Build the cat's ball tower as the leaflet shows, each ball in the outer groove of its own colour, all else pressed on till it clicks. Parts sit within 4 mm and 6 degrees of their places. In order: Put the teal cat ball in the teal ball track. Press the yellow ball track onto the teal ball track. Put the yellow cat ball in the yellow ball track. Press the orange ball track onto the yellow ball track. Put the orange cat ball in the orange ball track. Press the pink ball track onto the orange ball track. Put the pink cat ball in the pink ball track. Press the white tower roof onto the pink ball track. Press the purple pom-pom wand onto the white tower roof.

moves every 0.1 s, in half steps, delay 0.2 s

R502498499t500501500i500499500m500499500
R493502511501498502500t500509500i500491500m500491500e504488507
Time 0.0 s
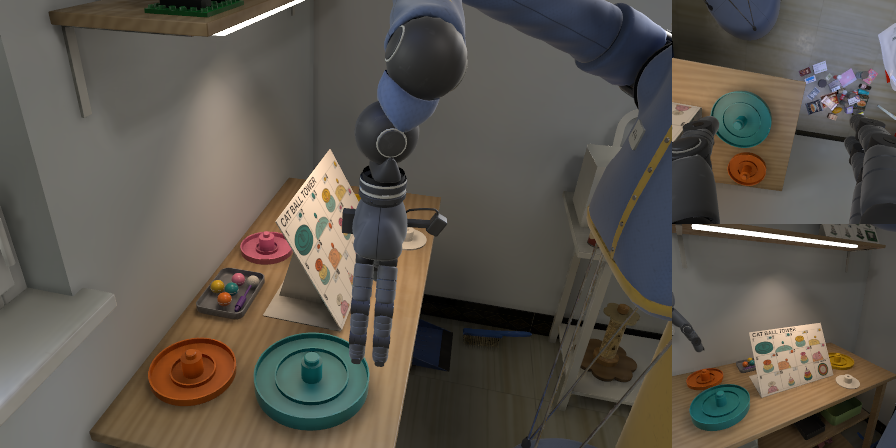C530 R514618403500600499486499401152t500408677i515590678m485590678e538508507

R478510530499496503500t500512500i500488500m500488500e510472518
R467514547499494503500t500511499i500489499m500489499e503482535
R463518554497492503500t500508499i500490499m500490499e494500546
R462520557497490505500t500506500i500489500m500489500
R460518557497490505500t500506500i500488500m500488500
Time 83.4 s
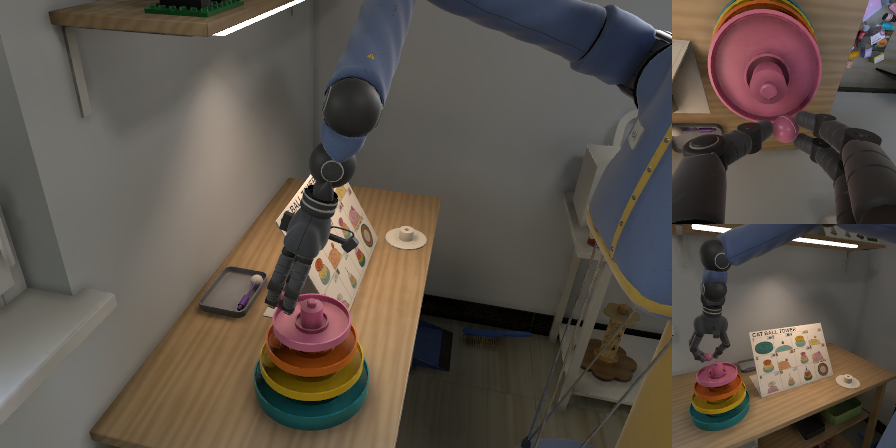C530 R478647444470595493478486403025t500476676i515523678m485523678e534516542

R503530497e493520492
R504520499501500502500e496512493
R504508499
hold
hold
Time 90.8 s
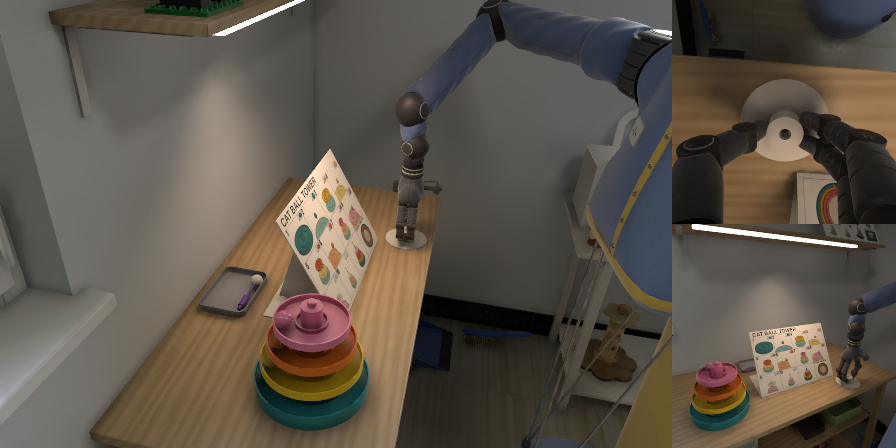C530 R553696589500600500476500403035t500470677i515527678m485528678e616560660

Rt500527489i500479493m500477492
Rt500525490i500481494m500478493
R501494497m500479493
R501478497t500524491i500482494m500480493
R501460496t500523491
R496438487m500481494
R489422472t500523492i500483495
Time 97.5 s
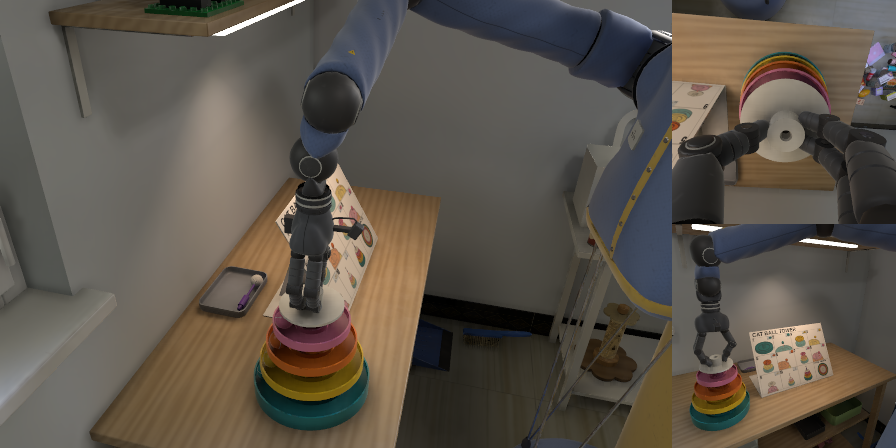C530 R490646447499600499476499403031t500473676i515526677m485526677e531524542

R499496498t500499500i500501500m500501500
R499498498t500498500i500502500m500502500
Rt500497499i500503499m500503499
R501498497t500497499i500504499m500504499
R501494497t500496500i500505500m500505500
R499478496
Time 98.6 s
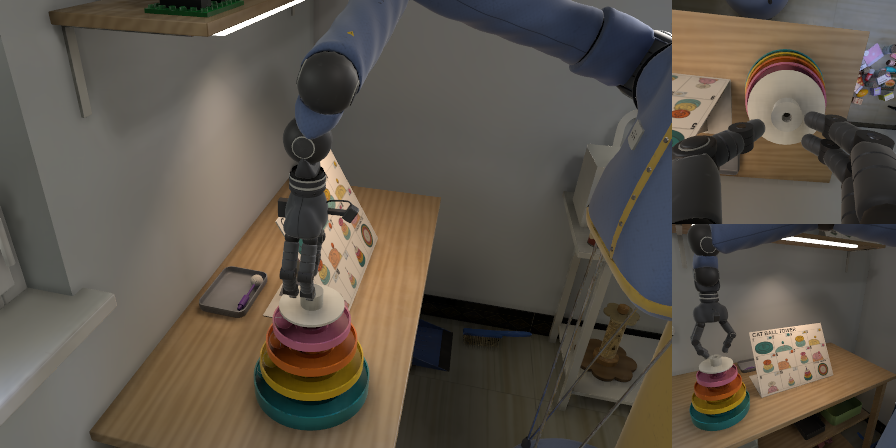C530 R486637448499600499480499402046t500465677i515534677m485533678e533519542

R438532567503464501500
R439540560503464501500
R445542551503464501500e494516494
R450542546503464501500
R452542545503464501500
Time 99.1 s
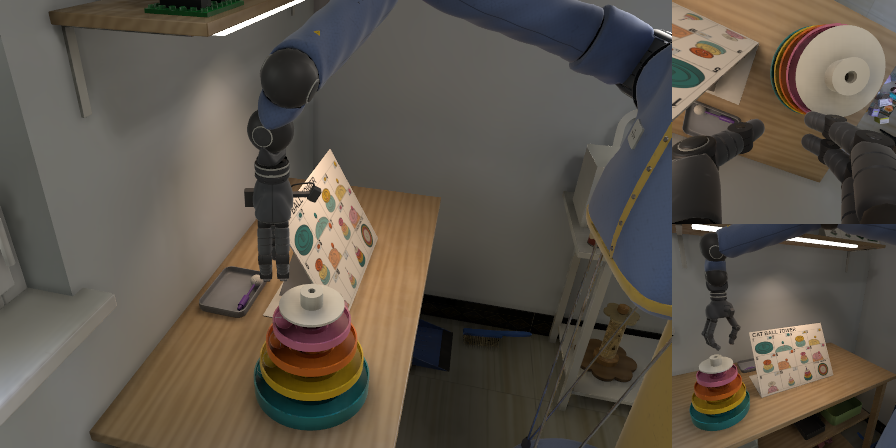C530 R470641464499600501511501401047t500464676i515534677m485534678e533518546

R452544547502462499500
R451542550502462499500
R450540548501464502500
R455538548501464502500
R457536550500464500500e488544502
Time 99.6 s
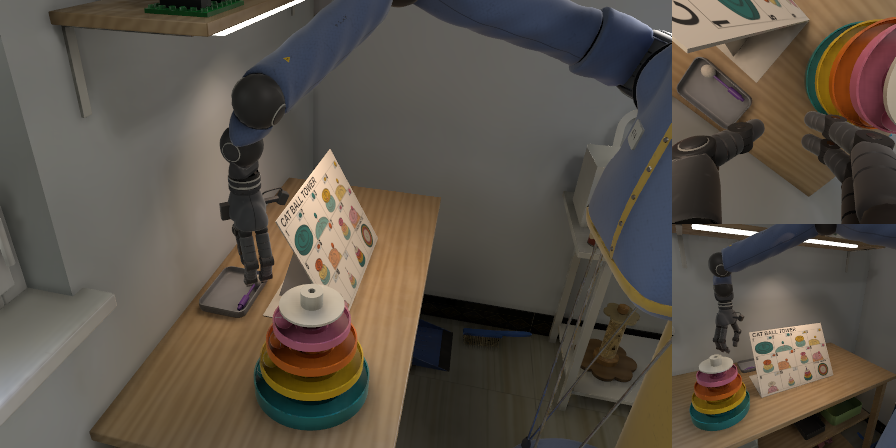C530 R456653477500600502544502410047t500464676i515534677m485534678e532522544

R461534555500464500500e487554511
R463534560500462500500e488562523
R472532568500462500500e492560534
R478530574500464500500e497546537
R493532582500464500500e501542548
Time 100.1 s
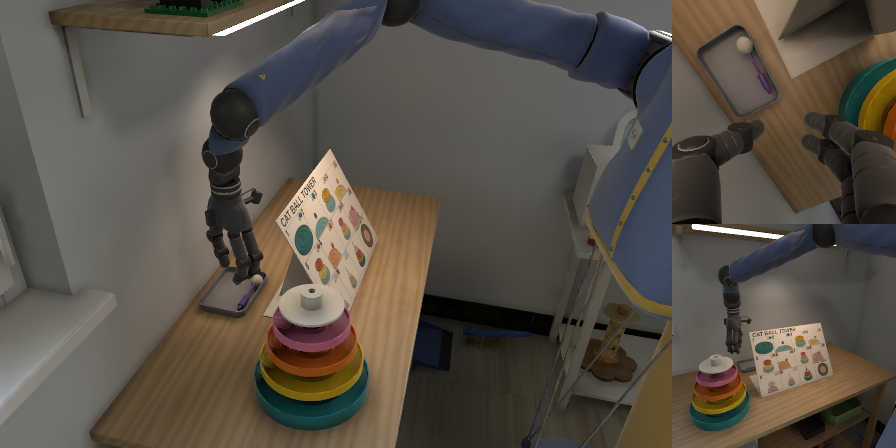C530 R445663492500600501572501430047t500464676i515534678m485534678e530532547

R507534586498464501500e506540563
R518536587498466501500
R525534582498468501500e513528567
R527534569498474501500e516534568
R529534556498482501500e515532558
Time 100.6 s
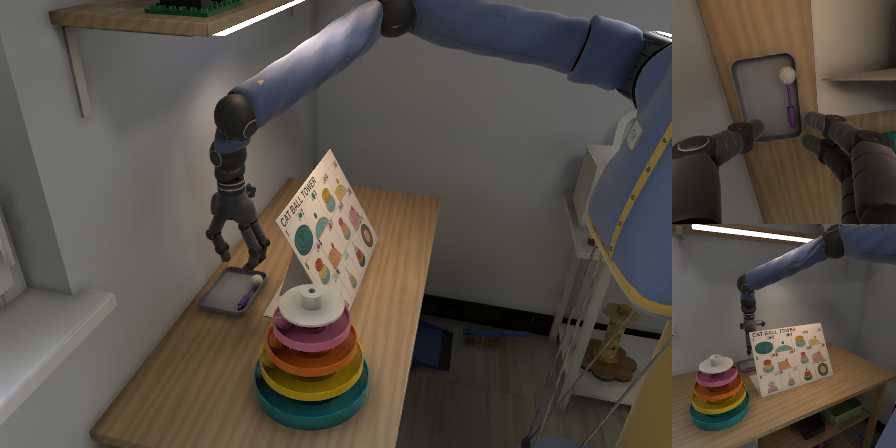C530 R444673515500600500590500457047t500464676i515534678m485534678e531541563

R527530538501490502500
R524524522501494502500
R515514508
hold
R501498497
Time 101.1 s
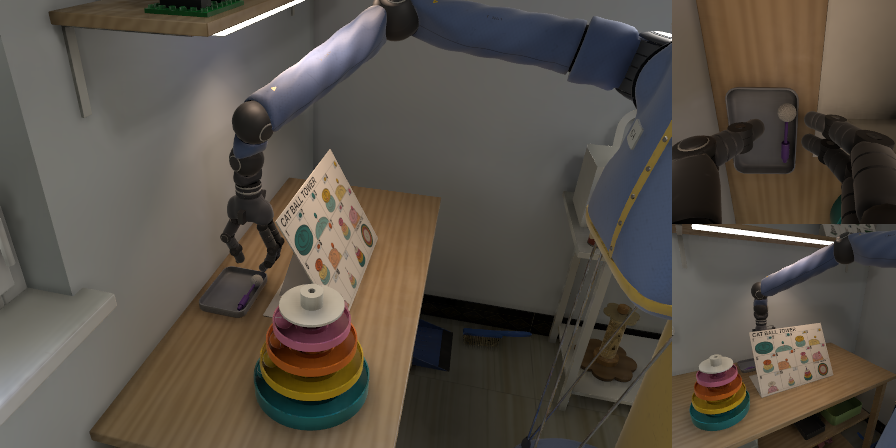C530 R451681526499600499595500469047t500464676i515534678m485534678e535545577

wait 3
R501510497t500505500i500496500m500496500
R499522498502498499500
R497528499m500496500
R496526499t500503500i500496500m500496500
R498526501t500507498i500495499m500495499
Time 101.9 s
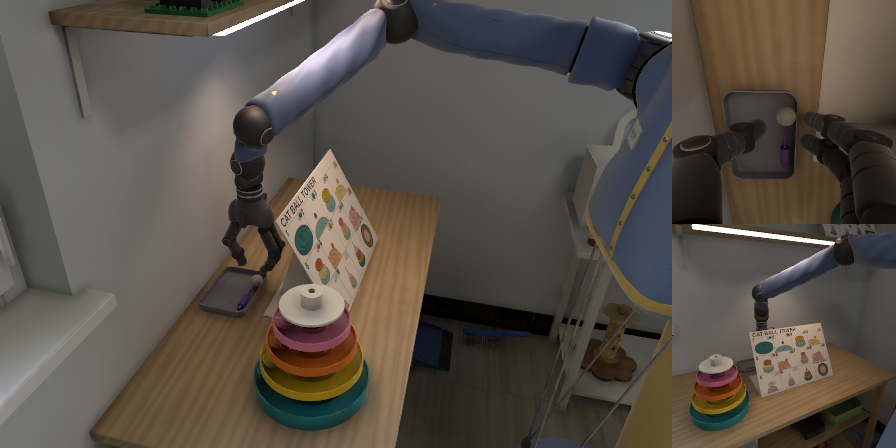C530 R451684527500600500595500469041t500468676i515531677m485531678e535548577

R498524501t500502500i500498500m500498500
R492516501t500507498i500496499m500495499
R486506502t500514496i500490498m500489498
R482506504t500497501i500501501m500501501e493528483
R480512504e493542485
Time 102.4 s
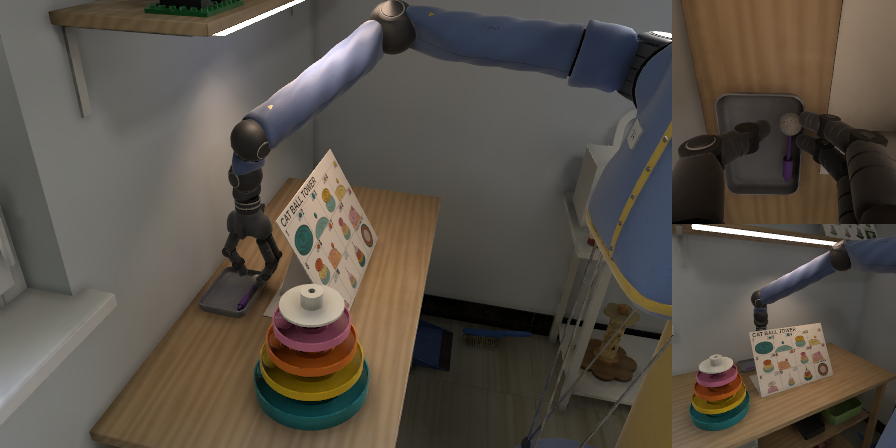C530 R449691527500600500595500470030t500474675i515527677m485526677e533553575

R482514504e493542485
R487510504
R490504503
R497506499m500501500
hold
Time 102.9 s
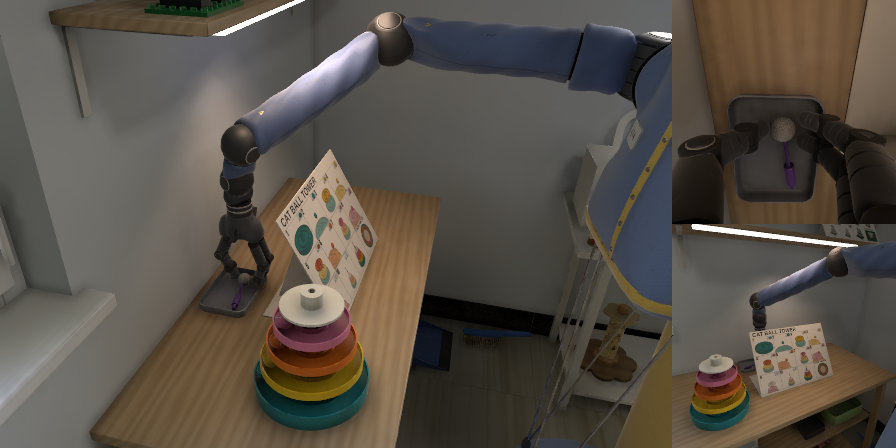C530 R444694529500600500595500470033t500471676i515527678m485526678e532559572

hold
hold
R499498498t500505500i500495500m500495500
hold
R499496496i500495500m500495500
R501492497t500505500i500495500m500495500
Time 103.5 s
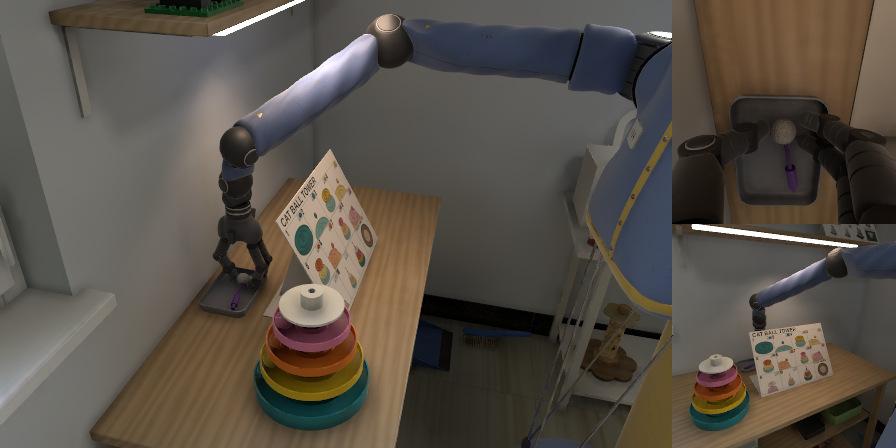C530 R443695529500600500595500470032t500472676i515526678m485526678e532560572

R501478497t500501500i500499500m500499500
R501460496499504498500t500507498i500496499m500494498
R499438492494514496500t500514494i500490496m500487495
R501424485489524493500t500521491i500485494m500482493
R504422480485530492500t500521491m500482493
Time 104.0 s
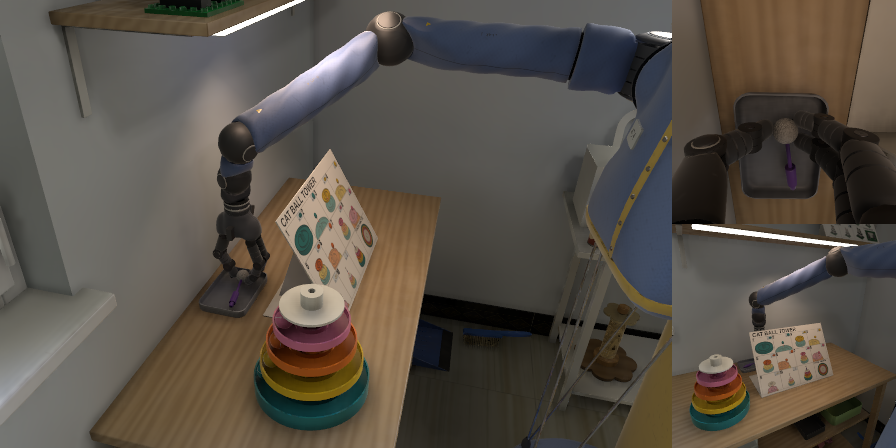C530 R442692528500600500595500469023t500476677i515521678m485523679e532558572

R510428472484532488500t500521491i500486495m500481493
R513438468483534487500
R514442464485534486500
R515448463484532484500
R514450460484532484500
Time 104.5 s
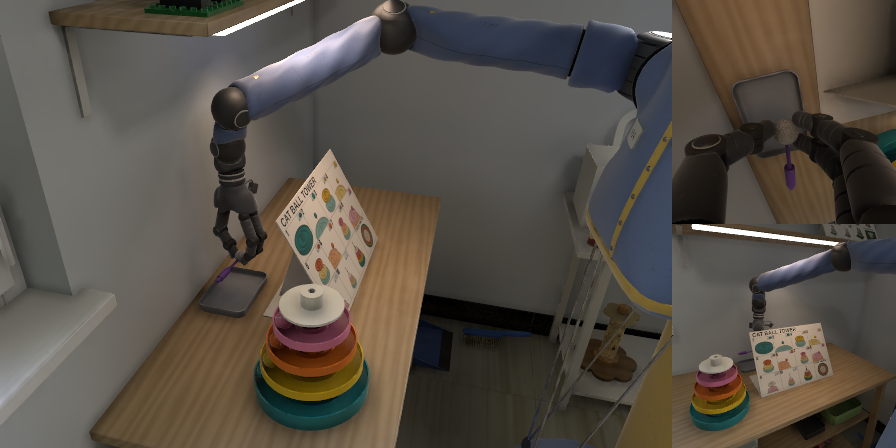C530 R444673523506599486583487446020t500478676i515519677m485522678e534553577

R515454462486534483500e498506494
R517456461487532481500e496496495
R516458459487532481500e496494489
R516462459487532481500e498498494
R514462460487530479500e496496495
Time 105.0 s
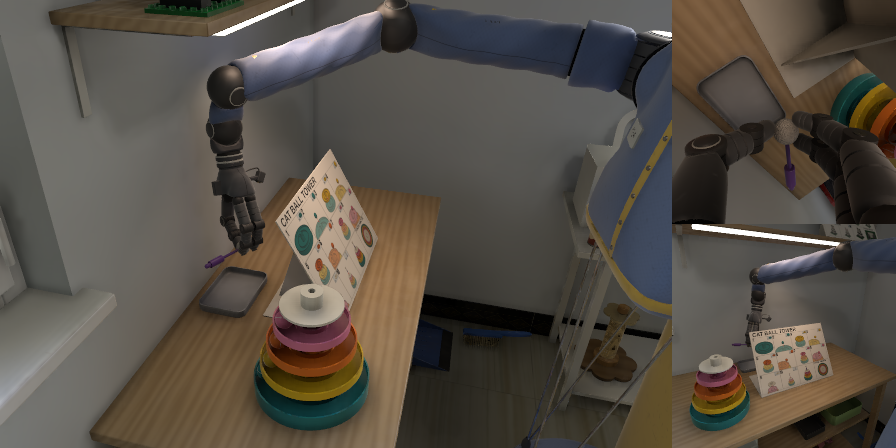C530 R448661513514595471560469427020t500478676i515519677m485522678e535552580

R515462462487530479500e498502492
R512462460488530477500e494510494
R515464462488530477500e497518490
R512462460488528477500e496508489
R511464463489528474500e494506487
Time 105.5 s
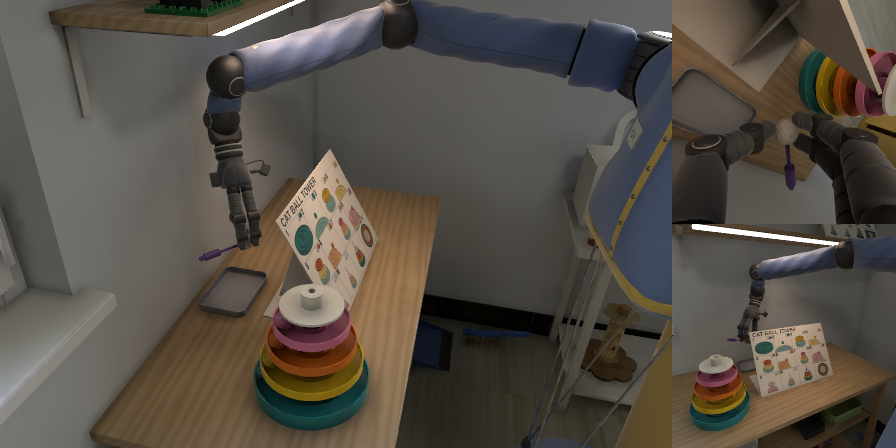C530 R451651502520588456530452418020t500478676i515519677m485522678e535551580

R510464461489526474500e493514483
R510466461489526474500e496512487
R509464463491526471500e492508488
R510462465491526471500e496512487
R511462463493524471500e492514488
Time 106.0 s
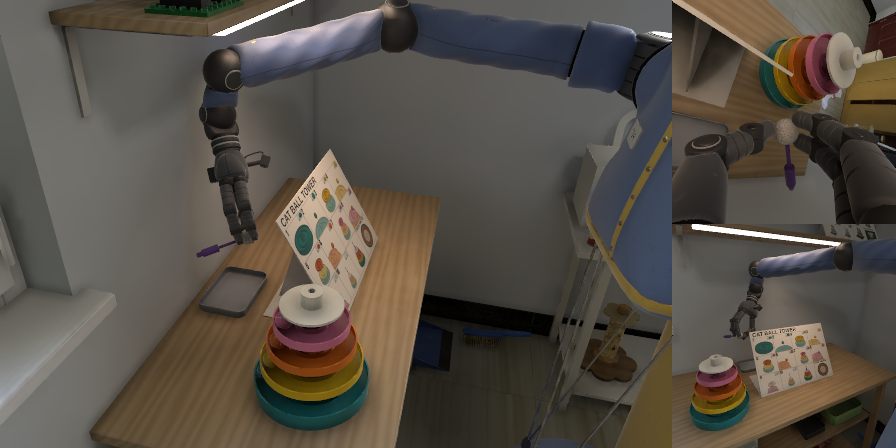C530 R454642492527577443497441419020t500478676i515519677m485522678e535552580

R511464463493524471500e497510490
R514466464492522469500e494520489
R514462466492522469500e496524495
R521472466493520466500e495524497
R523472467493520466500e503524503
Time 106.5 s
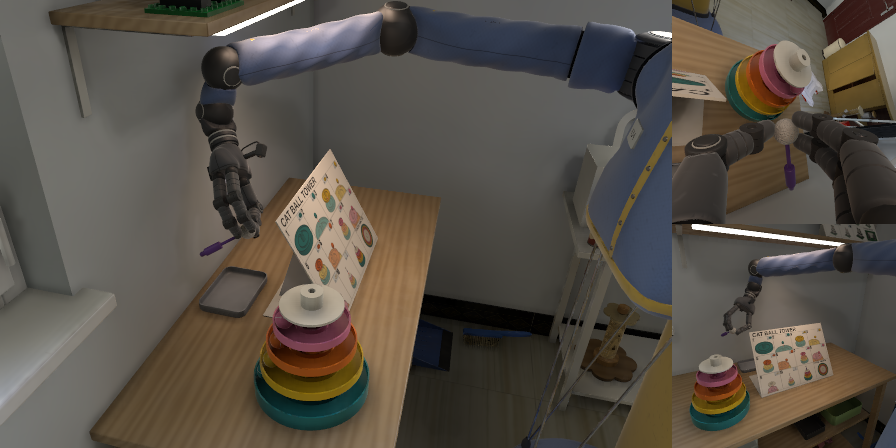C530 R456632483532565432463442427020t500478676i515519677m485522678e535555580

R527472468493518466500
R530474469493518466500
R534478468493518465500
R534478470493516465500e509554516
R534478468493514465500m500480492e509544516
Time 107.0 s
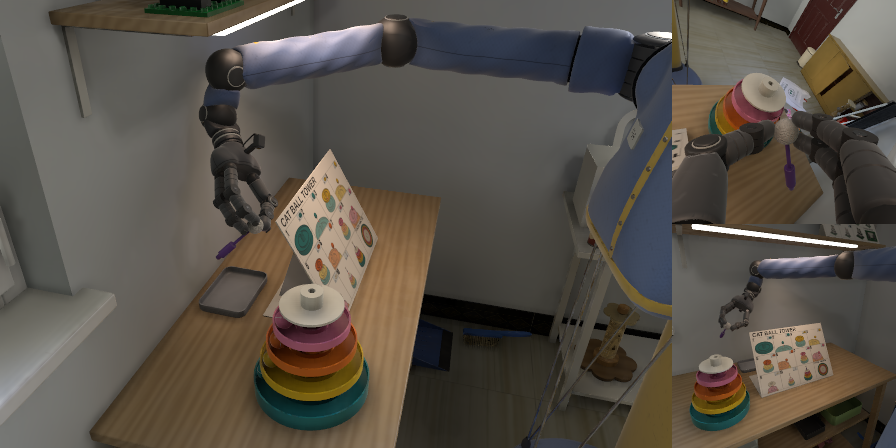C530 R462624475537551423435455439020t500478676i515519677m485522678e536563584

R536476467495514464500e511550515
R538478467495512464500
R537476465494512462500
R538476462494510462500
R540476462494510462500
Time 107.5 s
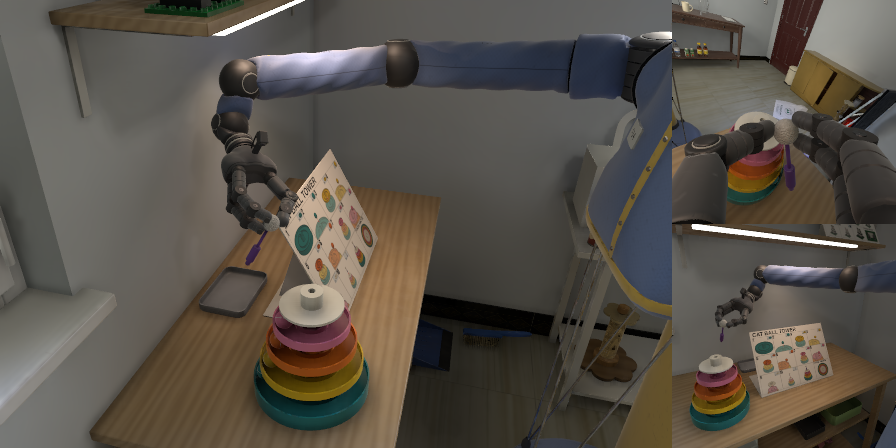C530 R471618467540536416416477451019t500478676i515518677m485522678e540578589

R541474459494508462500
R543476459494506462500
R544476454495506464500
R545482452495504466500
R537500459496502476500
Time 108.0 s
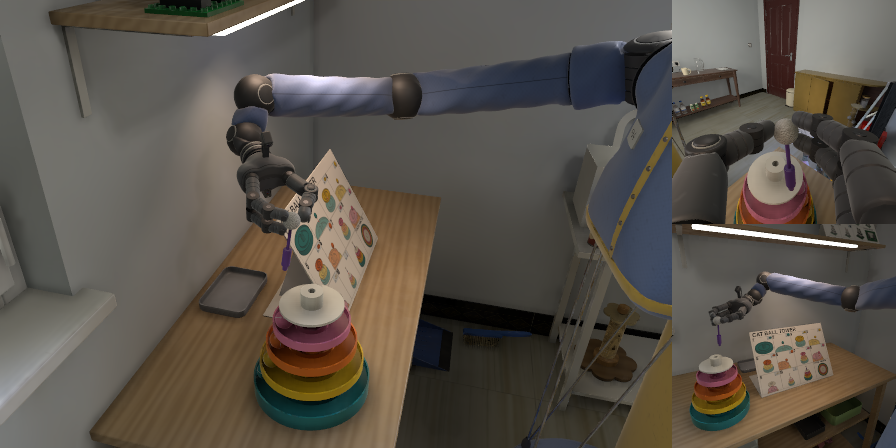C530 R481612458542518411409506458019t500478676i515518677m485522678e544599590

R527518472498500486500
R515518487t500518492i500489496m500482493
Rt500513495i500492498m500486495
hold
hold
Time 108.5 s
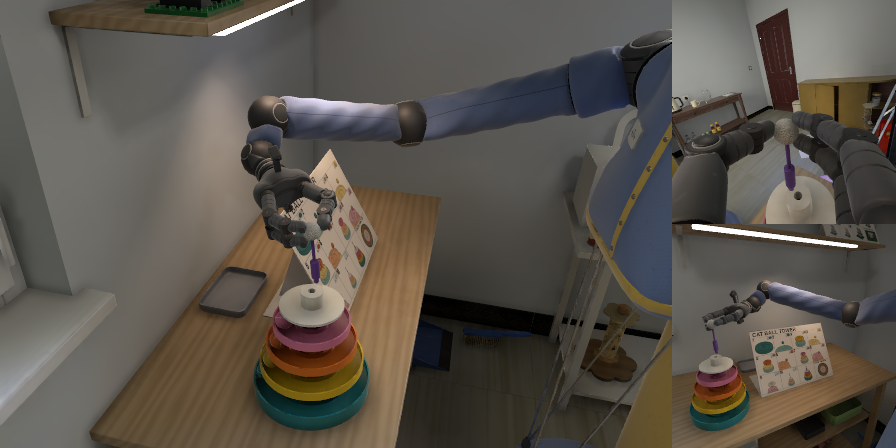C530 R489613450543509410411522460020t500478676i515519677m485522678e548615586

Ri500492497
hold
R503500495
hold
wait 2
R503504497499500509500
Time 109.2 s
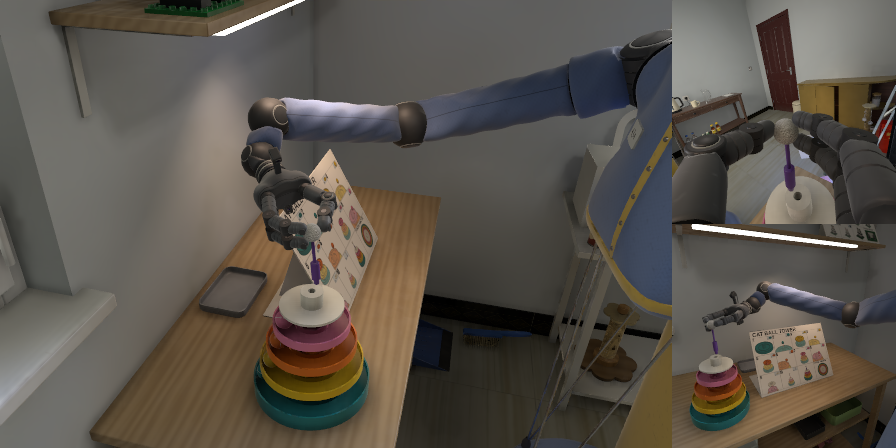C530 R489613449543508410411522460020t500478676i515519677m485522678e548615586

R503508497497500518500
R501510497
R501512497
R501514497e503498503
R503516497
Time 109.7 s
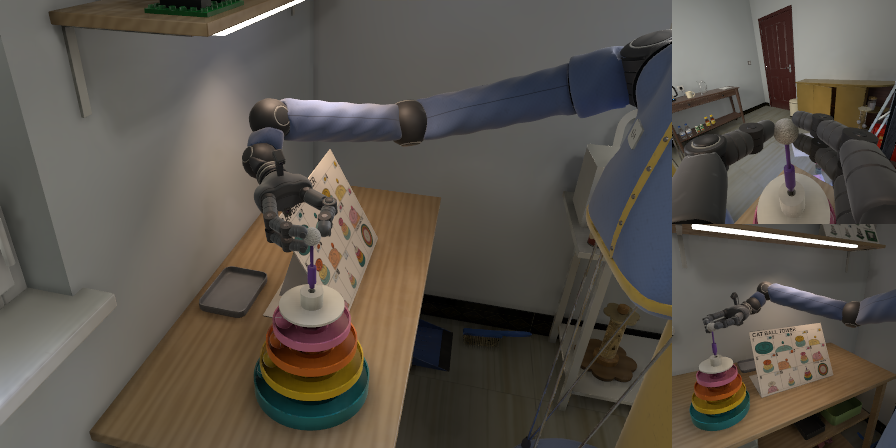C530 R489615449542510410410515459020t500478676i515519677m485522678e549614587

R504516499
R503518497
R501518497
R503518497
R503518497503502501500t500516494i500490497m500484494
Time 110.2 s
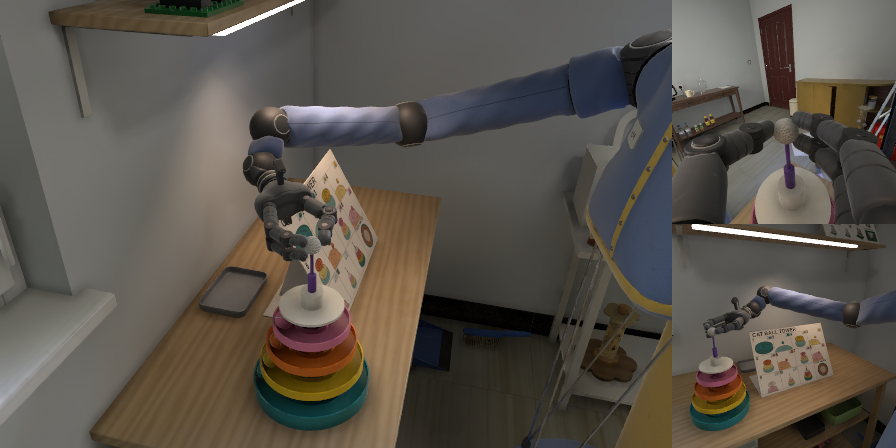C530 R489619449542510410410514459020t500478676i515519677m485522678e549615587

Rt500519492i500487495
R501508497t500522491i500485494m500483494
R501502497
R501496497
R501490497
